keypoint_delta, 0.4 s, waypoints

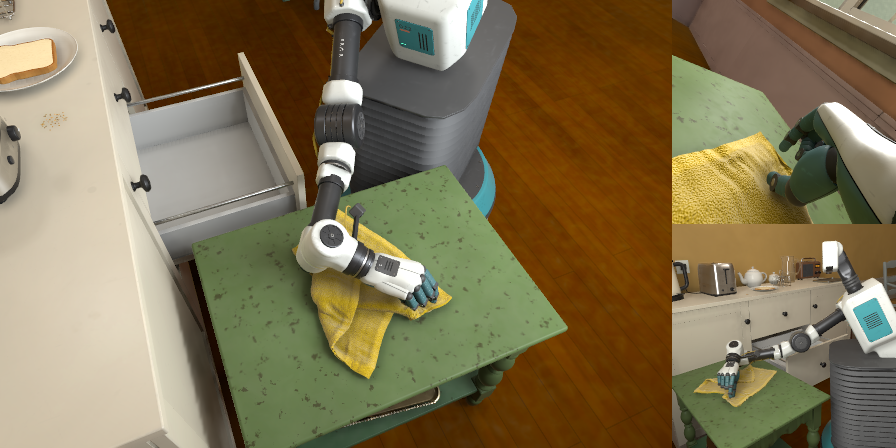R 162 821 444, 48 86 -16, 82 -50 -28, 15, tips 15 26 124, 15 69 125, 7 44 73, -10 41 64, -21 38 58. Camera 1383, 0 80 60, 100 0 0

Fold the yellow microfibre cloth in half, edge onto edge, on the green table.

R498497500491507505510495498t500488500i500508500m500500502r500499501l500500500
